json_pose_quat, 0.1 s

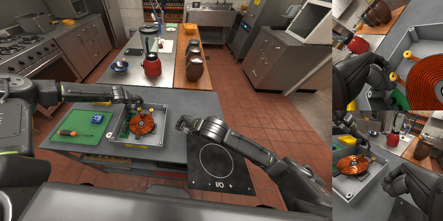R 399 -22 152, -6 43 -90, 99 16 1, 0, tips 13 35 102, 20 41 105, 5 40 105, -8 35 51, -18 34 46. L 563 227 86, -2 1 -100, -93 37 2, 36, tips 13 -15 104, 20 -64 105, 5 -63 105, -8 -34 55, -18 -33 50. Base. Head 6 52. Camera 129 9 623, 62 6 -78, 10 -99 0
{"right": {"position": [0.399, -0.022, 0.152], "rotation": [0.169, -0.631, -0.742, -0.148], "gripper": 0.000, "thumb": [0.013, 0.035, 0.102], "index": [0.020, 0.041, 0.105], "middle": [0.005, 0.040, 0.105], "ring": [-0.008, 0.035, 0.051], "little": [-0.018, 0.034, 0.046]}, "left": {"position": [0.563, 0.227, 0.086], "rotation": [0.003, 0.561, -0.827, -0.009], "gripper": 0.036, "thumb": [0.013, -0.015, 0.104], "index": [0.020, -0.064, 0.105], "middle": [0.005, -0.063, 0.105], "ring": [-0.008, -0.034, 0.055], "little": [-0.018, -0.033, 0.050]}, "base": [0.000, 0.000, 0.000], "head": [0.100, 0.899]}

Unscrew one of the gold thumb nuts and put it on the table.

{"right": {"position": [0.399, -0.023, 0.152], "thumb": [0.013, 0.036, 0.101], "index": [0.020, 0.040, 0.104], "middle": [0.005, 0.039, 0.104]}, "left": {"position": [0.566, 0.229, 0.087], "rotation": [0.001, 0.425, -0.905, -0.004], "thumb": [0.014, -0.015, 0.104], "index": [0.021, -0.063, 0.105]}}
